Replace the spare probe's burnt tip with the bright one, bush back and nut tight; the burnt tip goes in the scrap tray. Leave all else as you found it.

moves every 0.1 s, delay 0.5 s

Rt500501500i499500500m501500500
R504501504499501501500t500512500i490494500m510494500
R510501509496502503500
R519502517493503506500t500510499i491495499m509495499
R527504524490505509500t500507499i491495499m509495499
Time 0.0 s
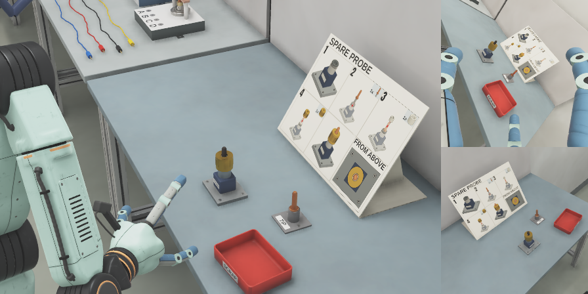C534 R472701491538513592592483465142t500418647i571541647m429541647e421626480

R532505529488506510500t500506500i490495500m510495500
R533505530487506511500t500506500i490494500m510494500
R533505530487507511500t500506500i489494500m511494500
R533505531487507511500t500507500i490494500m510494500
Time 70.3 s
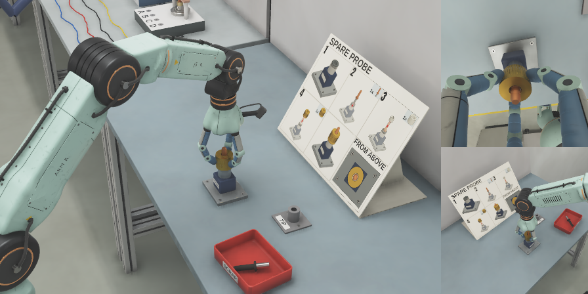C534 R498742592500600500463500407034t500476645i522513645m479513646e446650530

R500499500500497500500t500499500i501500500m499501500
R500499500500492500500t500497500i503501500m498502500
R500499500500474500500t500497500i503501500m498502500
R500499500500455500500
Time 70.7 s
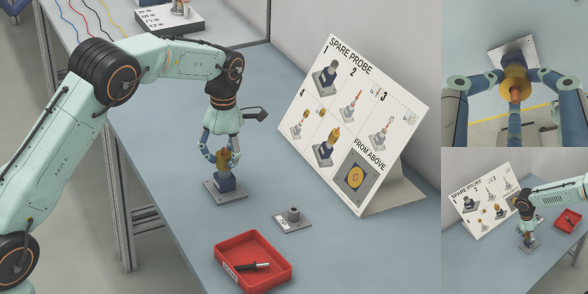C534 R498742592500600500454500411034t500476645i522513645m479513646e446650530

R500500500501447500500
R500500500501446500500t500499500m499501500
R500500500500445500500t500498500m498501500
R500500500500446500500
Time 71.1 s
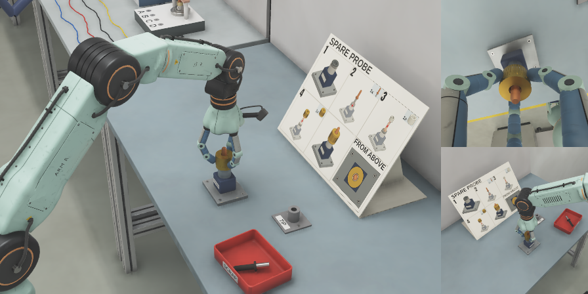C534 R498742592500600500461500408039t500473646i524515646m476513646e446650530

R500500500500446500500i501501500
R500500499500446499500t500499501i501501501
R500500500500446499500t500499501i501501501
R500500500500446500500
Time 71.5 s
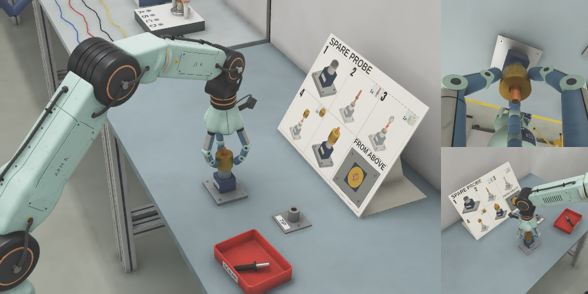C534 R498742592500600500534500406042t500471646i526515646m475515646e445650530

R500500500500446500500t500499500m499500500
R500500500500446500500
R500500500500445500500
R500500500500445500500
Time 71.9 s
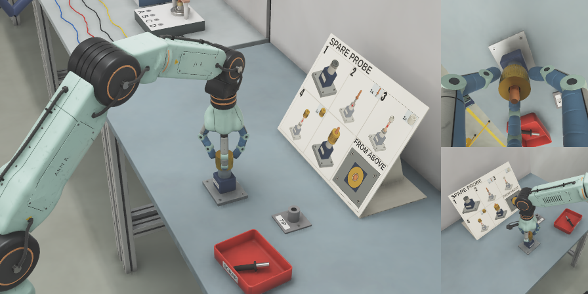C534 R498742592500600500592500462045t500470646i526516646m473516646e445650530

R500500500500445500500
R500500500500445500500
R500500500500446500500
R500500500500446500500
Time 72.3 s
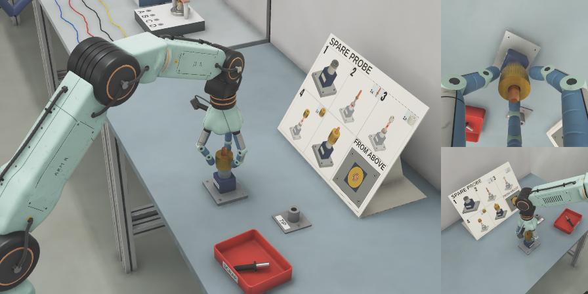C534 R498741592501600500591500542047t500468647i527516647m473516646e445650530

R500500500500447499500
R500500500500447499500
R500500500500445500500
R500500500500446500500
